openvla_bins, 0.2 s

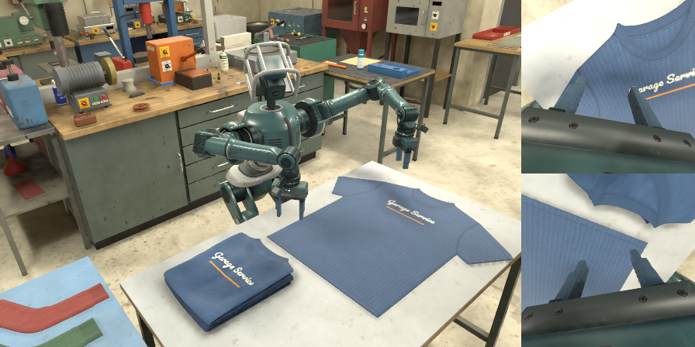R 99 136 1371, 5 88 47, -95 -11 30, 65. L 582 -48 1690, 5 88 47, 7 47 -88, 65. Base. Camera 1724, -4 -88 -48

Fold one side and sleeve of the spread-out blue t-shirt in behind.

128 133 130 129 155 142 145 130 131 131 127 103 115 145 128 128 128
